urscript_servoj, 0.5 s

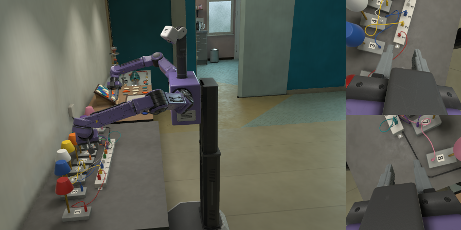R joints 139 60 25 81 -4 -83 -59, 540 -373 1087, 9 56 -82, 97 -22 -4, 40. L joints 136 58 19 60 18 -106 -67, 527 468 1117, 6 -64 -77, -99 -16 5, 40. Torso joints 816. Base. Camera 172 1787 1757, -3 -93 -36, -100 5 -4
servoj([2.4325, 1.0423, 0.4286, 1.4203, -0.0673, -1.4419, -1.0361]) # right
rq_move(145) # right
servoj([2.3715, 1.0101, 0.3367, 1.0470, 0.3101, -1.8528, -1.1763]) # left
rq_move(147) # left
set_torso([0.816])
set_base([0.000, 0.000, 0.0000])

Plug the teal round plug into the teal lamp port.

servoj([2.3319, 1.0661, 0.4702, 1.0589, 0.2074, -1.8655, -1.1174]) # right
set_base([0.000, 0.000, -0.0004])
